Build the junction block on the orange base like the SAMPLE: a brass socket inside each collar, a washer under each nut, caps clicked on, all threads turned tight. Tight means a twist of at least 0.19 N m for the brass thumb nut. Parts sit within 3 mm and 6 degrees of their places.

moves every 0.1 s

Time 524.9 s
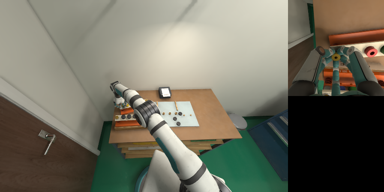C549 R446701393500600500572500430020t500482647i518494646m511514646r489514646l483494646e503604314

R501497498501495500500t500499500i500499500m500499500r500500501l501500500
R501496498500487500500m501500500r500501500l499500500
R501496498500478500500i501500500m501500500
R501497498500466500500t500500499i500500499m501501499r500501499
R501498498500455500500t500499499i501500499r499501499l499500499
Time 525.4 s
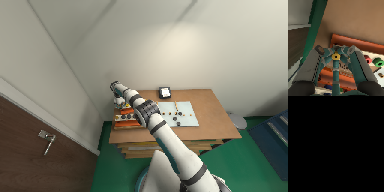C549 R446700393500600500594500466024t500479647i520494646m512516646r488516646l481494646e503603314

R501498498500450500500t500495500i504498500m503504500r497504500l495499500
R501498499500449500500i506498500
R501498499500449500500t500497500r498503501
R501499498500448500500i501500500
R500499498500448500500
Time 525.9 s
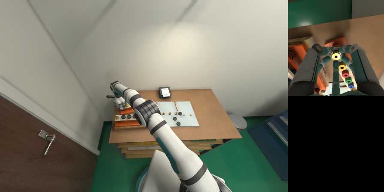C549 R446700393500600500581500559033t500475647i525492646m515520647r486520646l476493646e503603314

R500499498500449500500
R501499498500449500500
R501498498500449500500
R501498499500449500500
R501499499500449500500
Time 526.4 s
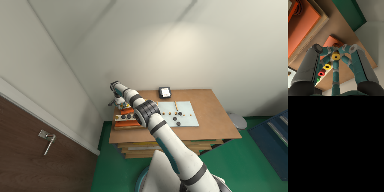C549 R446700393500600500497500600033t500475647i524492646m515520647r486520646l476492646e503603314

R501499498500448500500
R501498498500448500500
R501498498500449500500
R501499498500449500500
R501499498500449500500
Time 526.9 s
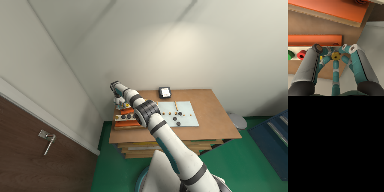C549 R446700393500600500415500553033t500475647i524492646m515520647r486520646l476492646e503603314

R501498499500449500500
R501498499500449500500
R501499498501449500500
R501499498501448500500
R501498498500448500500
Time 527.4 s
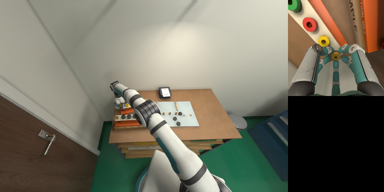C549 R446700393500600500409500460033t500475647i524492646m515520647r486520646l476492646e503603314

R501498498500449500500
R501499498500449500500
R500499498500449500500
R500499499500449500500
R501498499501449500500
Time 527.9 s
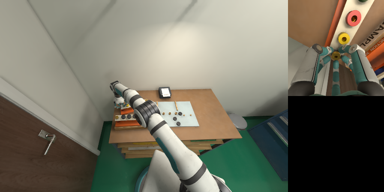C549 R446700393500600500482500402033t500475647i524492646m515520647r486520646l476492646e503604315

R502499498501448500500
R501498498500449500500
R500498498500462500500
R501499498500483500500
R501499498
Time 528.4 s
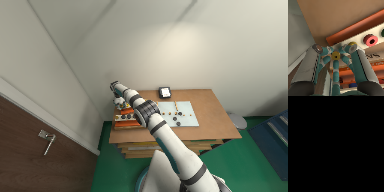C549 R446700393500600500544500410033t500475647i524492646m515520647r486520646l476492646e503603314

hold
Ri501500500
Rt500504500i497501500m498497500r502497500l503501500
R501500499500502501500t500505500i494502500m497496500r503496500l504501500
R501500499500504501500t500505500m497496500r503496500l504501500
R501500498500507500500t500505500i496501500m497496500r503496500l504501500
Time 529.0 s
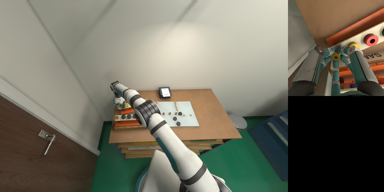C549 R446701393500600500540500408024t500480647i519494646m512517647r488516647l480493646e503604315

R501499498500513500500t500504500i496501500m497496500r503496500l504501500
R501499498500520500500t500500499i501500500r500500499l504501500
R501499498500531500500t500504498i495502498m496495497r503495497l504501498
R501499498500542500500t500509495i489504494m492490493r507489493l510503494
R501499498500548500500t500514493i482506490m489486489r511484490l516505490
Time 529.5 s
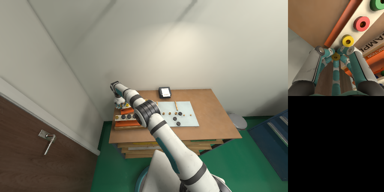C549 R446701393500600500484500401020t500481647i518494646m511514647r490515646l482494646e503604315

R501499498500550500500i483506490m489486489
R501498498500551500500
R501498498500551500500r509485490
R501498498500551500500m490487490
R501498498500551500500t500513493i484504490
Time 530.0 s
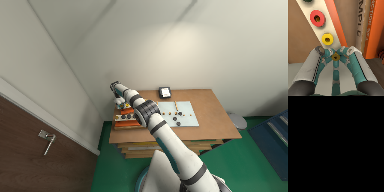C549 R446701393500600500410500457019t500482646i517495646m510514646r490515646l483494646e503603314

R501498498500551500500
R501498498500551500500
R501498498500551500500
R501498498500550500500
R501498498500550500500
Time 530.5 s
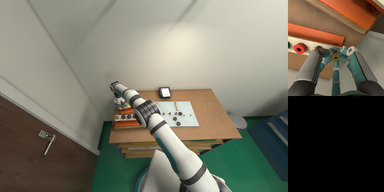C549 R446701393500600500413500549019t500482646i517495646m510514646r490515646l483494646e503604314

R501498498500551501500
R501498498500551501500
R501498498500551500500
R501498498500551500500
R501498498500551500500
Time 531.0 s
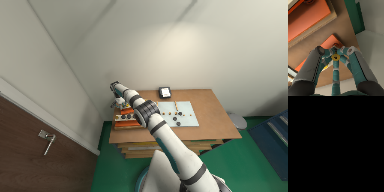C549 R446701393500600500491500600019t500482646i517495646m510514646r490515646l483494646e503604314

R501498498500551501500
R501498498500550501500
R501498498500550500500
R501498498500551500500t500513493i484503491r508484490l515506491
R501498498500551500500
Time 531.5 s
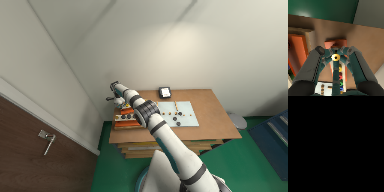C549 R446701393500600500576500565019t500482646i517494646m511514646r490515646l483494646e503604314

R501498498500551500500
R501498498500551500500
R501498498501551500500
R501498498501551500500
R501498498500550500500
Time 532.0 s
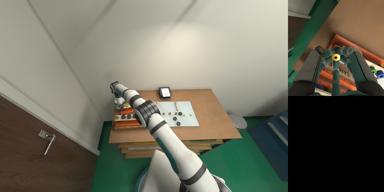C549 R446701393500600500597500474019t500482646i517494646m511514646r490515646l483494646e503604314

R501498498500550500500
R501498498500545500500
R500498498501526500500
hold
hold
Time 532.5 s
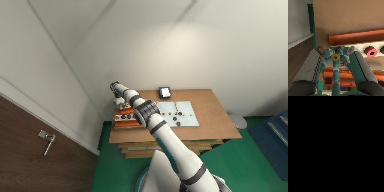C549 R446701393500600500571500430019t500482646i517494646m511514646r490515646l483494646e503604314

hold
hold
R501497498500498500500t500509495i489503494m493491494r505489494l510503494
R501496498500495500500t500502499i497501499m498498499r501497499l502501499
R501496498500488500500t500499500i501500500m501500500r500501500l499500500
R501496498500479500500m501500500r500501500
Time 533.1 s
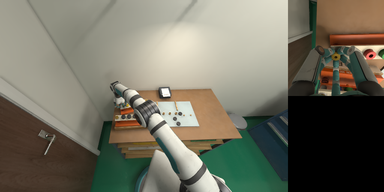C549 R446701393500600500580500440023t500480647i519494646m511516647r489516647l481493646e503604314

R501496498500465500500i500499499m501500499
R501497498500453500500t500499499i500499499m500500499r500501499l499500499
R501498498500449500500t500497499i503498499m502502499r498503499l497499499
R501499499500448500500t500495500i504498500m503503500r497504500l496499500
R501499499500448501500t500497500m502503500r498503500
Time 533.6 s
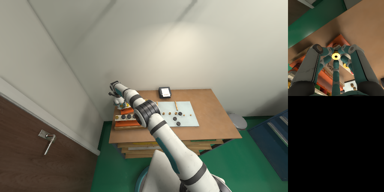C549 R446700393500600500599500516028t500477646i522492645m513517646r487518646l479493645e503604314

R501499498500448500500i501500500
R501498498500448500500i500500501r499501500l499500501
R500498498500448500500i500500501l499500501
R501499499500448500500m500501501
R501499498500448500500t500499500
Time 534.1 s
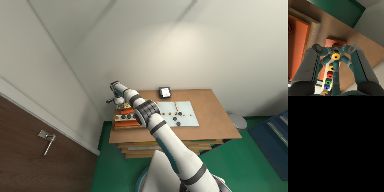C549 R446700393500600500532500595033t500476646i523492647m514520647r486520646l477492647e503604315

R501499498500448500500
R501498498500447500500
R501498498500447500500i501500500
R501499498500448500500
R501499499500448500500
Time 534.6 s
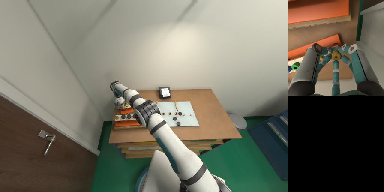C549 R446700393500600500438500578033t500475646i524492647m514520647r486520646l477492647e503604315

R501498499500448500500
R501498498500448500500
R501499498500448500500
R501499498500448500500
R501499498500448500500
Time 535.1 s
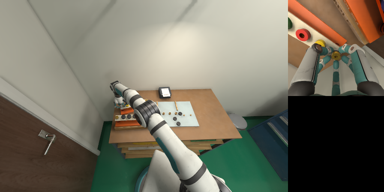C549 R446700393500600500400500491033t500475646i524492647m514520647r486520646l477492647e503604315

R501499498500448501500
R501499498500448501500
R501498498501448500500
R501498499501448500500
R500498499500449500500
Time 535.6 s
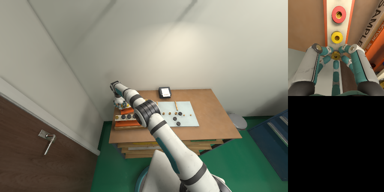C549 R446700393500600500444500417033t500475646i524492647m514520647r486520646l477492647e503603315

R501498498500465500500
R501499498
hold
hold
R501500498i499501500m499498500l501500500
R501502498500502500500t500503501i495502500m497495500r502497501l504501500
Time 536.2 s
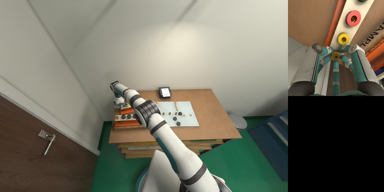C549 R446701393500600500472500404033t500475646i524492647m514520647r486520646l477492647e503604315

R501501498500505500500t500507501i492503500r504494501l505502500
R500499498501509500500t500510500i495502500m496495499r506492500l505502500
R501499498501516500500t500506500i494502500m496495500r503495500l505502500
R501499498500524500500t500501499i499500499m499499499r501499499l505502500
R501499498500535500500t500506497i493502497m496495497r504493496l506501497
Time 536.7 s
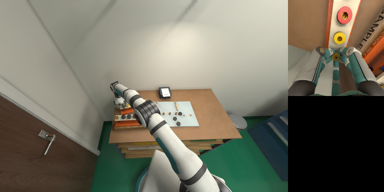C549 R446701393500600500449500414023t500480648i518494648m512515648r489516648l481495648e503604315

R501499498500544500500t500513493i485505491m490487491r510485490l515504491
R501499498500548500500t500519490i477508486m485481485r514479485l522506485
R501499498500549501500t500519489i477509484m484481484r515478483l523506484
R501498498500549501500i478508485l523505485
R501498498500550500500m484482485
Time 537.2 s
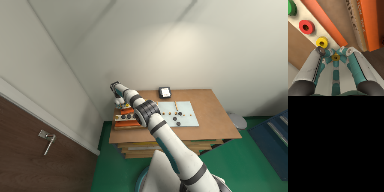C549 R446701393500600500401500485019t500483647i516494646m511513646r490515647l482496646e503604314

R500498499500550500500r515479484
R501498499500549500500
R501498498500549500500
R501498498500549500500
R501498498500549500500
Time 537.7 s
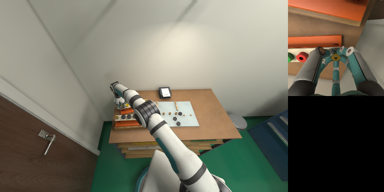C549 R446702393500600500423500564019t500483647i516494646m511513646r490515647l482496646e503604314

R501498498500549501500i479509486m483483485l524504485
R501498498500550501500
R501498498500550500500
R501498498500549500500
R501498498500549500500
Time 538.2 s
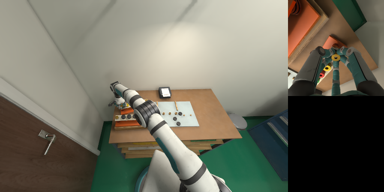C549 R446702393500600500515500599019t500483647i516495646m511514646r490515647l483495646e503604314

R501498498500549500500
R501498498500548500500
R501498498500542500500
R501498498500534500500
R501498498500520501500m482483485r514478484l524503485
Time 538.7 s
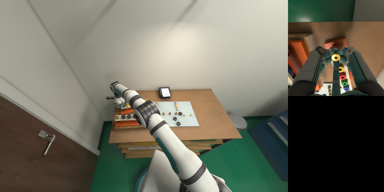C549 R446702393500600500583500556019t500483647i516494646m511513646r490515647l483496646e503605314

hold
hold
R501498498501511500500
R501498498500522500500
R501498498500527500500
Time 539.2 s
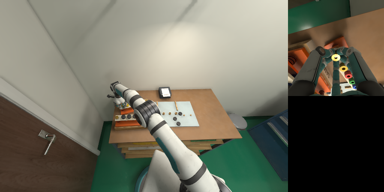C549 R446702393500600500593500537019t500483647i516495646m511514646r490515647l483495646e503604315

R501498498500527500500
R501498498500517500500
hold
hold
R501498497500511500500i479510486m481484485l524503485
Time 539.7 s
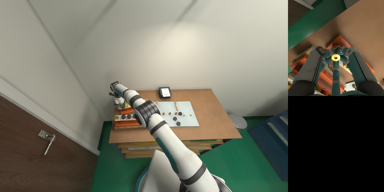C549 R446702393500600500599500513019t500482647i516495646m511514646r490515647l483495646e503605315

R501498497500522500500
R501498498501527500500
R501498498501527500500
R501498498500518501500i479513485m485481485r511477484l524499485
Ri480514485r509476484
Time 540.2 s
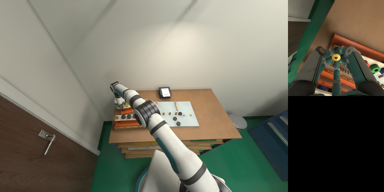C549 R446702393500600500596500472019t500482647i516492647m509515646r492516647l483497646e503604315

hold
hold
Ri479514485m487480485
Rt500512494i486508491m492486491r507485491l516501491
R501497498t500503498i496502498m498496498r502496498l504501498
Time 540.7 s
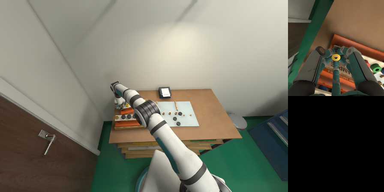C549 R446702393499600500596501471019t500482647i517494647m507516646r490514647l483495646e503604315

Rt500499500i500499500m501500500r501500500l500501500
R500496498i501500500m501501500r500501500l499500500
R500495498
R501494498t500500499i500500499m500500499r500500499l500499499
R501492498t500497499i503499499m502502499r498502499l497499499
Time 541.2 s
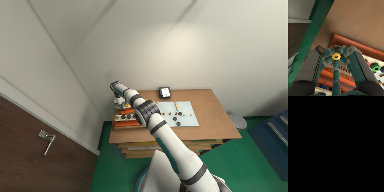C549 R446701393499600500596501471024t500480647i519493647m509518647r490517647l481495646e503603314

R501490499t500492499i507498499m505505499r495506499l493497500
R501489498t500490500i510497500m508507500r493508500l490496501
R501490498i507498500l493497501
R501491498t500497500m504503500
R501494499m502501500r499501500
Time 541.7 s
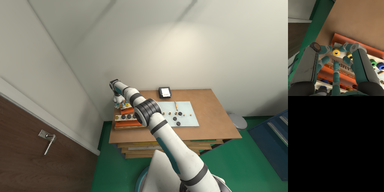C549 R446696393499600500596501471043t500470647i528490646m517525646r483524647l472491647e503600314

hold
hold
hold
Rt500499501i502500501m501501501r499501500l498499501
Rt500488504i514496504m507509504r493509503l484495505
Rt500469506i538488505m519526506r481526506l459486504
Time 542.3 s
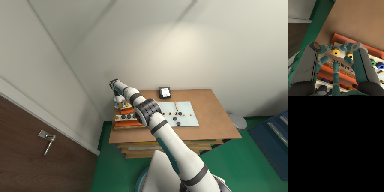C549 R446695393499600500596501471057t500463649i536488649m521530649r479529649l463488650e504600314

Rt500451501i561480495m527537502r473537502l438480494
Rt500454496i564480484m528538496r472538496l434478479
Rt500470494i542487484m519526494r481526494l455485479
hold
Ri511496491l490497492
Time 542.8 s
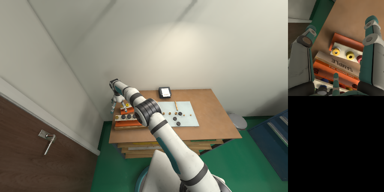C549 R446695393499600500596501471158t500410647i604466637m552572647r448572647l391464632e504600314

Ri510497492
hold
R502497498t500508500m499498500r501498500
R504491497500499500500t500511500m496495500r503495500
R508483495500497500500t500512500m495493500r505493500
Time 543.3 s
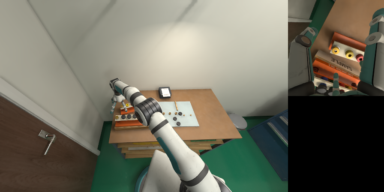C549 R447694393500600500596500472155t500417647i613464629m551570647r449570647l388464630e504599314

R517472492500492500500t500509500m494492500r506492500
R527466489500487500500t500507500m494492500r506492500
R537469486500483500500m494491500r506491500
R544478483500479499500t500504500m494491500r506491500
R549488481500475499500t500505500m493491500r506491500
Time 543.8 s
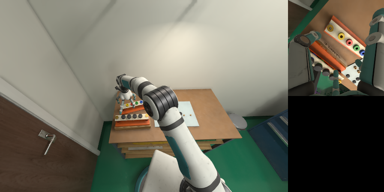C549 R465679386500600500600500503123t500429647i613464629m541556647r459556647l388464630e513575308

R549495481500472500500t500506500m493491500r507491500
R550498481500471500500t500507500m493491500r507491500
R550499481500471499500t500507500m493491500r507491500
R550499481500471499500t500508500m493491500r507491500
R550499481499472500500t500508500m493491500r507491500
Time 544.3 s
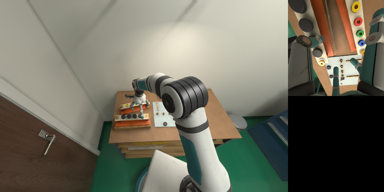C549 R493679376499600501583500555093t500440647i613464629m530542647r469542647l388464630e527558301

R550499481499472500500t500508500m493490500r507491500
R550499481500471499500t500508500m493490500r507490500
R550499481500471499500t500509500m494491500r506491500
R550499481500471499500t500510500m497495500r503495500
R550499481500471499500t500511500m498497500r502497500
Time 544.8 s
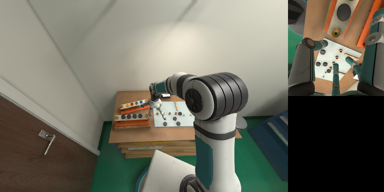C549 R520679367500600500542500591065t500454647i613464629m522531647r478531647l388464630e539549294

R549499481500472500500t500511500
R548500482500474500500t500503499m497496499r503496499
R545503483500477499500t500501500m499499500r501499500
R536509486500482499500t500503500
R527516489500487499500t500507498i499500501m498497498r503496498l501500501
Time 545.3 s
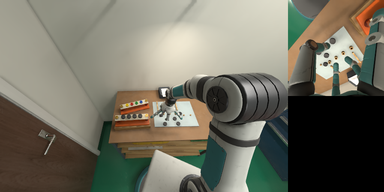C549 R543682359499600501502500600056t500462647i613464629m521528647r479529647l388464630e549545289

R517524493500492499500t500503500i499500500m501501500r499501500l499500500
R509530496500496500500m501501500r499501500
R503533497i501499499
R501533498i502499498
R500533499
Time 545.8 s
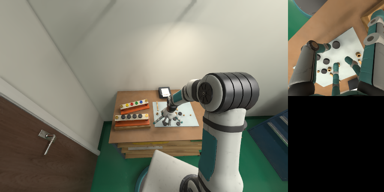C549 R546700357500600500496500600055t500464647i611464631m521529646r479529646l389464631e550551299

R500532499i502500498l498499498
R501529499
R501525499i501500499
R501517498l500500499
R500509498
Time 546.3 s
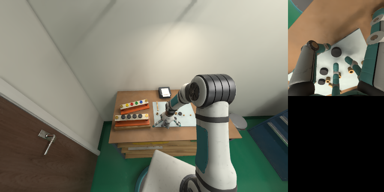C549 R546713357500600500496500600055t500464647i613464629m521529646r479529646l388464630e549560308

R500503499
hold
Rl500500501
hold
Rl500500501
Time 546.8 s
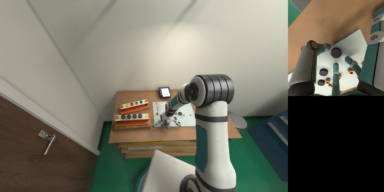C549 R546714357500600500496500600055t500464647i613464629m521529646r479529646l387463629e549561309

hold
hold
R500499499l499500499
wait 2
R501504500t500501500
R501509500t500504500m498497500r502497500
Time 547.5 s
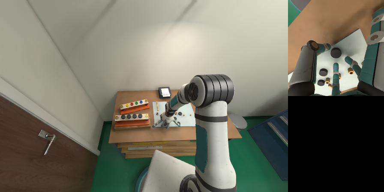C549 R546714357500600500496500600055t500464647i613464629m521529646r479529646l389464631e549562310

R501509499t500508500m496494500r504494500
R501507499t500510500m494492500r506492500
R500503499t500511500m493491500r507491500
Rt500503499i499500501m498498499r502498499
Rt500508496i496501504m496494497r504494497l501500500
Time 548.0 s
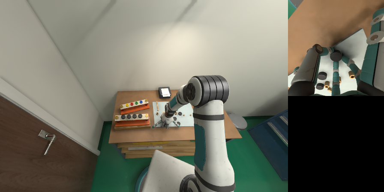C549 R546718358500600500496500600033t500476647i613464629m515520647r485520647l389464631e549564312

Rt500513494i494502505m493491495r507491495l503501503
Rt500515493i494502505m492489494r508489494l506502505
Rt500513494i494502505l506502505
Ri494502505l506502504
Ri494502505l505501504
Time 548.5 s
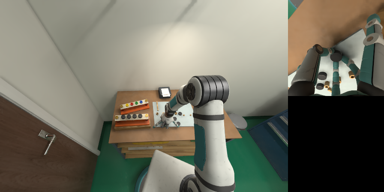C549 R546718358500600500496500600030t500478645i605466636m514519646r486519645l397467638e549564312

R501493499i494502504l504501503
R501485499l505502503
R501475498l502501501
R500466498i496501502r508491495
R500461499i495502503l503501501
